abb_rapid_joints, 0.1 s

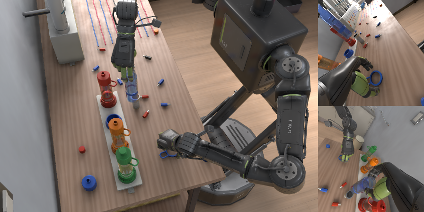R joints 98 48 -86 110 94 -61 8, 459 -99 245, -2 0 -100, 56 83 -1, 30, tips 15 25 124, 24 70 125, 5 70 125, -10 42 56, -22 42 51. L joints 71 55 -94 110 91 -43 -32, 399 136 28, 0 1 -100, -18 98 1, 61, tips 15 -9 124, 24 -85 126, 6 -84 125, -10 -40 66, -21 -40 59. Torso joints 411. Base. Camera 700 644 1120, -25 -53 -81, -90 43 0
T_ROB_R: MoveAbsJ [98.2,48.2,-86.3,110.4,94.4,-61.1,7.8], vmax, fine, tool0;
T_ROB_R: g_MoveTo 30.0;
T_ROB_R: Set_thumb [14.8,24.9,123.8];
T_ROB_R: Set_index [23.6,70.0,125.1];
T_ROB_R: Set_middle [5.4,69.9,124.6];
T_ROB_R: Set_ring [-10.4,42.4,55.7];
T_ROB_R: Set_little [-22.0,41.6,50.7];
T_ROB_L: MoveAbsJ [71.0,55.0,-93.9,110.2,91.5,-42.9,-32.1], vmax, fine, tool0;
T_ROB_L: g_MoveTo 61.0;
T_ROB_L: Set_thumb [14.8,-8.5,124.2];
T_ROB_L: Set_index [23.6,-84.8,125.6];
T_ROB_L: Set_middle [6.0,-84.4,125.3];
T_ROB_L: Set_ring [-10.2,-40.0,66.1];
T_ROB_L: Set_little [-21.2,-39.6,59.3];
Set_torso [410.6];
Set_base [0.0,0.0,0.0];

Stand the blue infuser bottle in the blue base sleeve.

T_ROB_R: MoveAbsJ [96.9,41.7,-87.7,101.5,88.9,-60.0,12.9], vmax, fine, tool0;
T_ROB_R: g_MoveTo 15.2;
T_ROB_R: Set_thumb [17.9,56.0,111.9];
T_ROB_R: Set_index [21.2,53.7,120.1];
T_ROB_R: Set_middle [5.4,55.0,118.7];
T_ROB_R: Set_ring [-10.6,42.6,55.5];
T_ROB_R: Set_little [-21.5,41.6,50.6];
T_ROB_L: g_MoveTo 61.3;
T_ROB_L: Set_thumb [14.8,-8.0,124.3];
T_ROB_L: Set_index [23.5,-85.4,125.6];
T_ROB_L: Set_ring [-10.3,-39.9,66.1];
T_ROB_L: Set_little [-20.9,-39.6,59.4];
Set_base [0.1,0.0,0.0];
